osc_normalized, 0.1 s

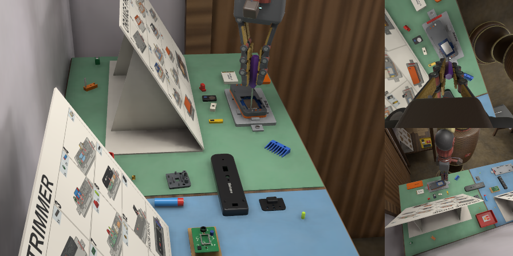R 378 -339 914, 0 0 -100, -82 58 0, 14. Base. Camera 839 571 1418, -29 -80 -53, -94 33 2

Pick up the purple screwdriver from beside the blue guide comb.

[0.000, 0.000, 0.000, 0.004, 0.003, -0.331, 0.93, 0.000, 0.000, 0.000]
